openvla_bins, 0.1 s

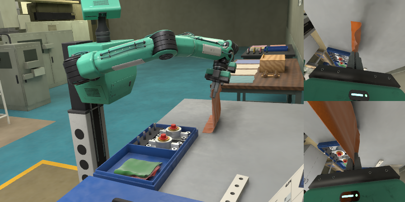R 288 -27 1274, -27 96 -9, 88 21 -43, 2. L 377 -98 1467, -28 95 -14, 88 19 -43, 2. Base. Camera 526, -7 -96 -27

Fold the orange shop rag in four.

134 133 127 129 129 129 6 134 133 127 128 128 129 0 128 128 128
